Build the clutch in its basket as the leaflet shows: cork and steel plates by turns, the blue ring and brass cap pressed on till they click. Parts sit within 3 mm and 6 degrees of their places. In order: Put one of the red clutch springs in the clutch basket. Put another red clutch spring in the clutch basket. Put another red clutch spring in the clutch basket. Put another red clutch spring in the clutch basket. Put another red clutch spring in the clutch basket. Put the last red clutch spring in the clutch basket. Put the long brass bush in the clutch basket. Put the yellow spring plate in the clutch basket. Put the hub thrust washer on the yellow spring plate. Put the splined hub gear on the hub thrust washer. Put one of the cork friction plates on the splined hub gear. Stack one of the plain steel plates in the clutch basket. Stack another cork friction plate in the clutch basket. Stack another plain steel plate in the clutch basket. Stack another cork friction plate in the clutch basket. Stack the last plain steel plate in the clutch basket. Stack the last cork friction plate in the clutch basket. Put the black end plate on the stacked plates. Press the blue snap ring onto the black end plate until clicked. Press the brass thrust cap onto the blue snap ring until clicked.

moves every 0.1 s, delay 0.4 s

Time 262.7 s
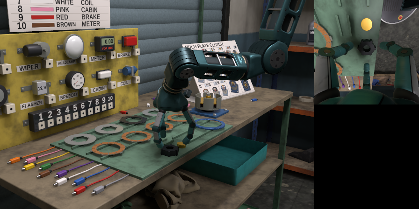C515 R510588489500600500539500408074t500455653i539523653m461523652e578529497

R501510501
R500511500
R500511500
R500509500
R500506500
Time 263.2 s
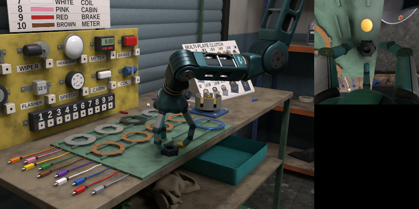C515 R510590489500600500539500408074t500455653i539523653m461523652e578529497

R500503500
hold
hold
hold
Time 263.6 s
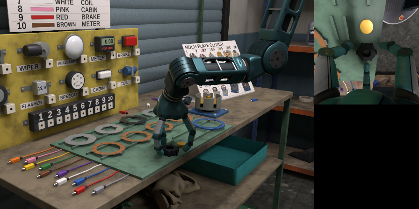C515 R510595489500600500539500408074t500455653i539523653m461523652e578529497

Rt500514500i492495501m507496501
hold
Rt500513500i492495501m508496501
Ri491495499m508495500
Ri490495499m509495500
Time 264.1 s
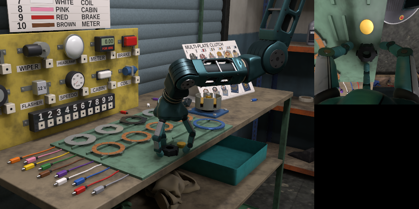C515 R510595489500600500539500408073t500455653i539522653m461523652e578529497

Rt500502499m509495499
Rt500503499i494496499m508495499
Rt500504498i490494498m510494498
Rt500505498i489494497
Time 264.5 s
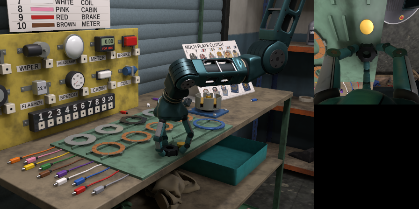C515 R510595489500600500539500408048t500470653i528516653m471517653e578529497

Rt500506498i488493496
Rt500507498i487493495
Rt500508498
hold
R500498500
R500495500
R500493500
R500491501500501500500
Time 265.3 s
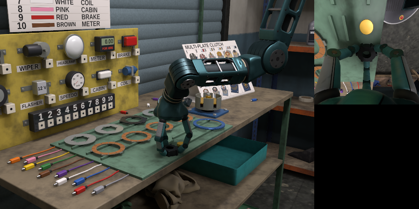C515 R510595489500600500539500408043t500471653i525514654m473516654e578529497

R502490507500502500500
R505488514500504500500
R510488525500506500500
R514488534500508500500
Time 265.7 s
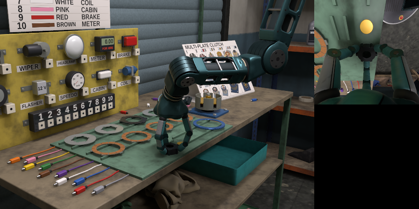C515 R510593489500600500538500408043t500471653i525514654m473516654e578529497

R517489542500511500500
R518489547500513500500
R520489550501513500500
R520489550501514500500
